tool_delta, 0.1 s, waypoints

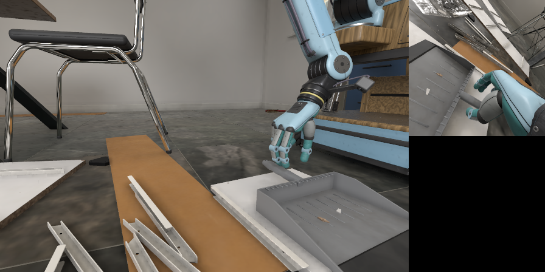R 214 157 480, 4 100 2, -91 4 -41, 48, tips 15 15 124, 21 78 125, 4 78 125, -9 31 80, -22 39 95. Camera 262, 0 21 98, 100 0 0

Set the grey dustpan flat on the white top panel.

R500496419500500500501t500500500i500500500m500500500r500500500l502499499
